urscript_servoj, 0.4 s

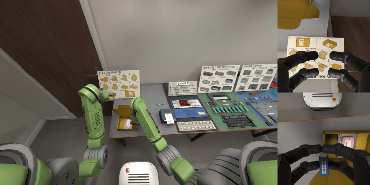R joints -31 -9 41 82 117 151 58, 414 4 111, 0 0 -100, 0 100 0, 0, tips 18 -10 128, 18 5 127, -18 15 130, -18 -15 130. L joints 4 -10 44 110 126 139 37, 529 228 288, 57 4 -82, -7 100 0, 19, tips 19 17 130, 18 -17 130, -18 -17 130, -18 17 130. Torso joints 792. Base. Camera 111 0 817, 66 -1 -75, -1 -100 0
servoj([-0.5439, -0.1554, 0.7240, 1.4268, 2.0405, 2.6432, 1.0150]) # right
rq_move(255) # right
set_thumb([0.018, -0.010, 0.128]) # right
set_index([0.018, 0.005, 0.127]) # right
set_middle([-0.018, 0.015, 0.130]) # right
set_ring([-0.018, -0.015, 0.130]) # right
servoj([0.0641, -0.1774, 0.7626, 1.9156, 2.2059, 2.4265, 0.6403]) # left
rq_move(217) # left
set_thumb([0.019, 0.017, 0.130]) # left
set_index([0.018, -0.017, 0.130]) # left
set_middle([-0.018, -0.017, 0.130]) # left
set_ring([-0.018, 0.017, 0.130]) # left
set_torso([0.792])
set_base([0.000, 0.000, 0.0000])

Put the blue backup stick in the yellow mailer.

set_middle([-0.018, 0.010, 0.127]) # right
set_ring([-0.018, -0.011, 0.127]) # right
set_thumb([0.019, 0.018, 0.130]) # left
set_index([0.018, -0.018, 0.130]) # left
set_middle([-0.018, -0.016, 0.130]) # left
set_base([0.001, 0.010, -0.0031])
